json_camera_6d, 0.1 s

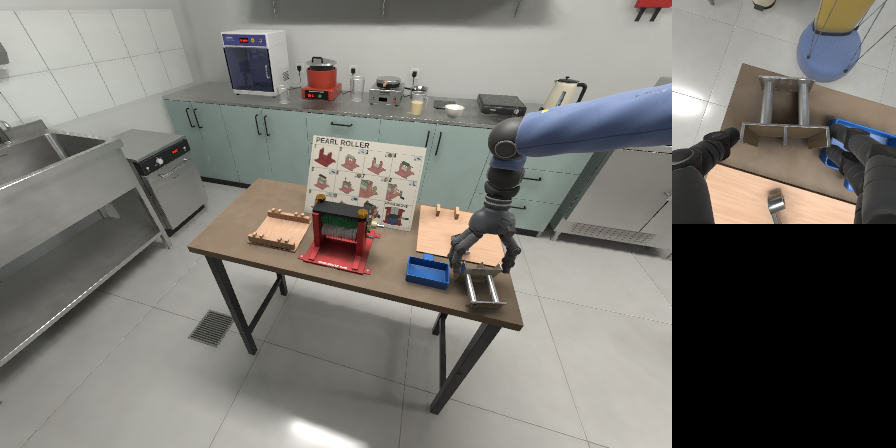R 410 119 758, -1 92 40, -100 -4 5, 116, tips 0 -70 177, 15 69 178, -15 69 178. Base. Head 2 39. Camera 649, 0 -77 -63
{"arm": {"position": [0.410, 0.119, 0.758], "rotation": [-0.064, 0.395, -0.916, -0.998, -0.039, 0.053], "gripper": 0.116, "thumb": [0.000, -0.070, 0.177], "index": [0.015, 0.069, 0.178], "middle": [-0.015, 0.069, 0.178]}, "base": [0.000, 0.000, 0.000], "head": [0.036, 0.680]}

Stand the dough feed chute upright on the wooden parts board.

{"arm": {"position": [0.410, 0.123, 0.761], "rotation": [-0.064, 0.398, -0.915, -0.998, -0.041, 0.052], "gripper": 0.116, "thumb": [0.000, -0.069, 0.176], "index": [0.015, 0.069, 0.178], "middle": [-0.015, 0.069, 0.178]}, "base": [0.000, 0.000, 0.000], "head": [0.035, 0.680]}
